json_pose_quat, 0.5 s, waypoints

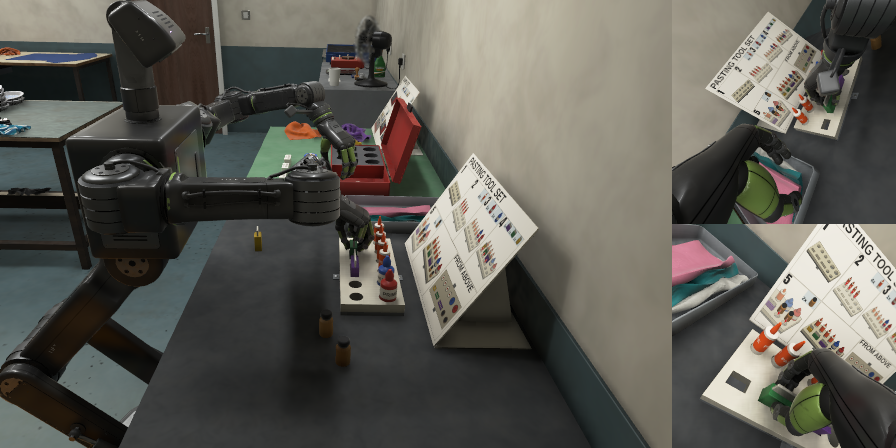R 452 102 57, 2 -1 -100, 100 -7 2, 13, tips 16 34 124, 24 62 125, 7 63 125, -11 43 56, -22 42 51. L 411 310 174, 1 0 -100, -78 63 -1, 43, tips 15 -17 124, 23 -76 126, 7 -76 126, -10 -40 66, -21 -39 60. Base. Camera 377 -928 620, 3 90 -44, 100 -2 2
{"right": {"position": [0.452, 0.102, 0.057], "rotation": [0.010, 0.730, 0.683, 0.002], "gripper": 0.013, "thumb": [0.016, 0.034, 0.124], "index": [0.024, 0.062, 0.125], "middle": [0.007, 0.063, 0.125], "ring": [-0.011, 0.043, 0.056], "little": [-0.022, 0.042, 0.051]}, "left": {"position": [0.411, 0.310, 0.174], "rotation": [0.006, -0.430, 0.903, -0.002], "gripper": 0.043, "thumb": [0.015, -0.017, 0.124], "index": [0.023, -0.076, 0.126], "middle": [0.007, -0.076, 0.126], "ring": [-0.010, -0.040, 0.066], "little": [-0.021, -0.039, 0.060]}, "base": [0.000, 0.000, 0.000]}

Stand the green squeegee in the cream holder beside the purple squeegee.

{"right": {"position": [0.452, 0.102, 0.049], "gripper": 0.000, "thumb": [0.017, 0.046, 0.120], "index": [0.023, 0.056, 0.123], "middle": [0.006, 0.058, 0.123]}, "left": {"position": [0.412, 0.310, 0.174], "gripper": 0.044}}
